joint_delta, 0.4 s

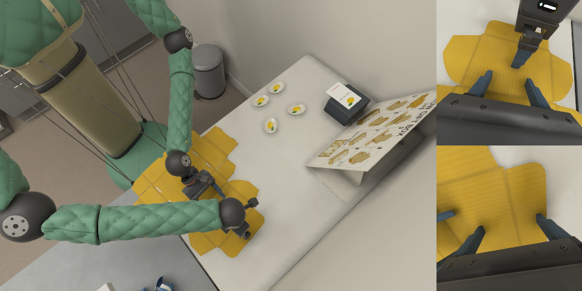R joints 50 19 -74 63 55 -74 -40, 848 -88 15, 0 0 -100, 99 -13 0, 109. L joints 22 14 -59 86 -12 -57 59, 749 -65 18, 71 -10 -70, -13 -99 0, 70. Torso joints 945. Base. Camera 961 -180 967, -32 30 -90, 81 58 -10

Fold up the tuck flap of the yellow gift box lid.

R504471503450500506502501 L514512498478537539473500 T498 B500500500
